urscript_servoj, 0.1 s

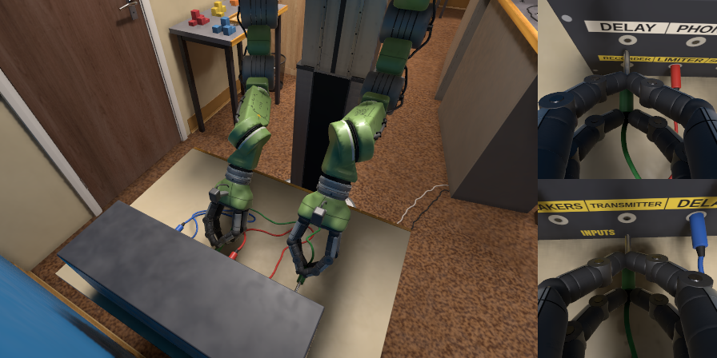R joints -26 4 19 74 141 73 -81, 619 -11 68, 63 0 -77, 0 -100 0, 0, tips 18 -7 146, 18 5 146, -18 9 147, -18 -8 148. L joints 1 -13 41 80 157 81 -114, 618 204 137, 64 0 -77, 0 -100 0, 0, tips 18 5 146, 18 -7 147, -18 -10 146, -18 9 147. Torso joints 801. Base. Camera 877 272 662, -59 -34 -73, -48 88 -2
servoj([-0.4561, 0.0764, 0.3356, 1.2889, 2.4684, 1.2770, -1.4144]) # right
rq_move(255) # right
set_thumb([0.018, -0.007, 0.146]) # right
set_index([0.018, 0.005, 0.146]) # right
set_middle([-0.018, 0.009, 0.147]) # right
set_ring([-0.018, -0.008, 0.148]) # right
servoj([0.0120, -0.2193, 0.7146, 1.3917, 2.7403, 1.4147, -1.9839]) # left
rq_move(255) # left
set_thumb([0.018, 0.005, 0.146]) # left
set_index([0.018, -0.007, 0.147]) # left
set_middle([-0.018, -0.010, 0.146]) # left
set_ring([-0.018, 0.009, 0.147]) # left
set_torso([0.801])
set_base([0.000, 0.000, 0.0000])

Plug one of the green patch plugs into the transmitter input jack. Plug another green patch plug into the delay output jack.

servoj([-0.4559, 0.0734, 0.3427, 1.2953, 2.4659, 1.2887, -1.4225]) # right
rq_move(254) # right
set_thumb([0.018, -0.003, 0.144]) # right
set_index([0.018, -0.003, 0.142]) # right
set_middle([-0.018, -0.002, 0.143]) # right
set_ring([-0.018, 0.003, 0.143]) # right
set_thumb([0.018, 0.000, 0.144]) # left
set_index([0.018, 0.002, 0.143]) # left
set_middle([-0.018, -0.002, 0.143]) # left
set_ring([-0.018, 0.001, 0.143]) # left
set_base([0.000, 0.000, 0.0001])
